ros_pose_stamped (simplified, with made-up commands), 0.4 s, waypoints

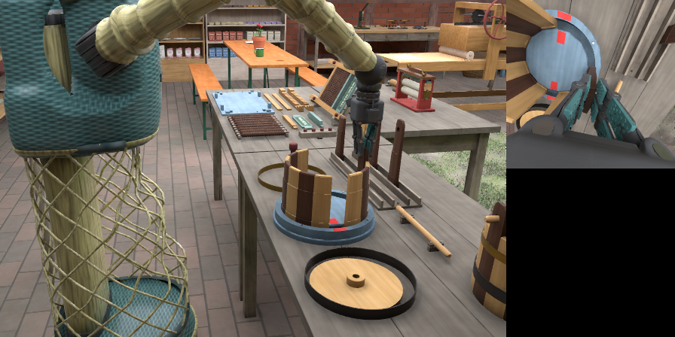R 794 -331 215, 0 0 -100, 100 8 0, 13. Base. Camera 329 -1619 666, 10 93 -36, 99 -11 1
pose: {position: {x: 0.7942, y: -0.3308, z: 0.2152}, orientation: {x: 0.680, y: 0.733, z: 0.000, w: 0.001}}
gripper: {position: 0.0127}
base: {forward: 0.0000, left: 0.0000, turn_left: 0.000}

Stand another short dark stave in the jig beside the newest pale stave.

pose: {position: {x: 0.7936, y: -0.3368, z: 0.1992}, orientation: {x: 0.682, y: 0.731, z: 0.001, w: 0.000}}
gripper: {position: 0.0000}
base: {forward: 0.0002, left: 0.0000, turn_left: 0.001}
